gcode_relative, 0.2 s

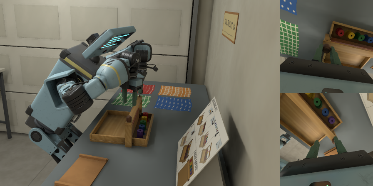R 415 -321 216, -1 0 -100, 87 -50 0, 49. L 432 -18 179, 0 1 -100, -1 -100 -1, 25. Base. Camera 601 -1490 662, -11 94 -32, 99 13 3

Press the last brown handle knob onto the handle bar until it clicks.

T2 G91 G1 X-1.0 Y-0.5 Z-1.5 A0.0 B0.0 C0.0 S0.0
